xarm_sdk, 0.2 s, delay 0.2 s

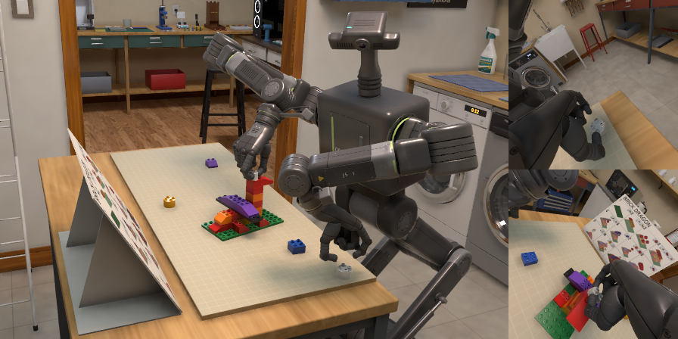R 440 6 134, 3 1 -100, 95 31 3, 3, tips 18 34 106, 18 60 108, 7 45 63, -10 43 56, -22 42 50. L 413 318 49, 5 20 -98, 96 -26 0, 22, tips 16 -21 107, 17 -72 107, 6 -43 74, -10 -40 66, -21 -39 60. Base. Camera 1183 1043 642, -55 -76 -35, -82 57 4
right.set_servo_cartesian([439.6, 6.2, 133.9, 178.0, 0.1, 108.0])
right.set_gripper_position(30)
right.move_thumb(18.1, 33.8, 105.8)
right.move_index(18.3, 59.6, 107.5)
right.move_middle(6.6, 44.6, 62.7)
right.move_ring(-10.1, 43.2, 55.7)
right.move_little(-21.9, 41.9, 50.4)
left.set_servo_cartesian([413.0, 318.2, 48.8, -179.8, -12.1, 74.6])
left.set_gripper_position(197)
left.move_thumb(16.5, -20.7, 106.5)
left.move_index(16.9, -72.4, 107.4)
left.move_middle(6.5, -43.5, 73.7)
left.move_ring(-9.6, -40.1, 65.7)
left.move_little(-21.2, -39.1, 59.5)
base.move(0.0, 0.0, 0.0)

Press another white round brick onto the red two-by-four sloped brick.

right.set_servo_cartesian([439.6, 6.9, 135.8, 178.4, 0.2, 108.1])
right.set_gripper_position(21)
right.move_thumb(18.1, 32.7, 105.8)
right.move_index(18.4, 60.5, 107.5)
right.move_middle(6.6, 44.6, 62.6)
right.move_ring(-10.4, 42.6, 56.0)
right.move_little(-21.5, 41.9, 50.4)
left.set_servo_cartesian([413.4, 318.4, 48.7, -179.8, -12.1, 74.6])
left.set_gripper_position(199)
left.move_thumb(16.5, -20.5, 106.8)
left.move_index(16.9, -72.5, 107.4)
left.move_middle(6.5, -43.8, 73.3)
left.move_ring(-9.7, -40.2, 65.4)
left.move_little(-21.3, -39.5, 59.1)
